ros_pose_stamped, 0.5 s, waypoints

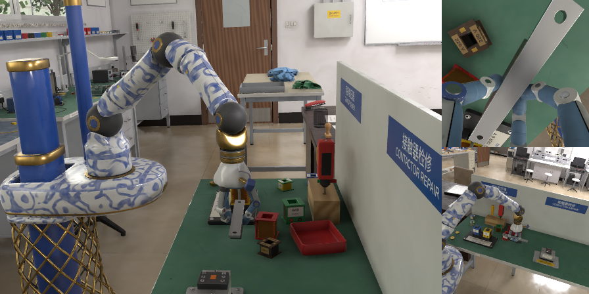R 483 -331 84, -1 -1 -100, -100 0 1, 17, tips 0 -26 147, 6 10 141, -6 10 141. Base. Camera 575 -1365 545, -11 96 -26, 99 10 -4
pose: {position: {x: 0.4826, y: -0.3308, z: 0.0840}, orientation: {x: 0.707, y: -0.707, z: 0.000, w: 0.009}}
gripper: {position: 0.0168}
thumb: {thumb_x: 0.0000, thumb_y: -0.0261, thumb_z: 0.1466}
index: {index_x: 0.0062, index_y: 0.0098, index_z: 0.1412}
middle: {middle_x: -0.0061, middle_y: 0.0098, middle_z: 0.1414}
base: {forward: 0.0000, left: 0.0000, turn_left: 0.000}

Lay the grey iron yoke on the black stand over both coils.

pose: {position: {x: 0.4979, y: -0.2921, z: 0.1235}, orientation: {x: 0.699, y: -0.712, z: 0.066, w: -0.009}}
gripper: {position: 0.0019}
thumb: {thumb_x: 0.0000, thumb_y: 0.0007, thumb_z: 0.1335}
index: {index_x: -0.0056, index_y: -0.0034, index_z: 0.1306}
middle: {middle_x: 0.0058, middle_y: -0.0034, middle_z: 0.1299}
base: {forward: 0.0000, left: 0.0002, turn_left: 0.000}
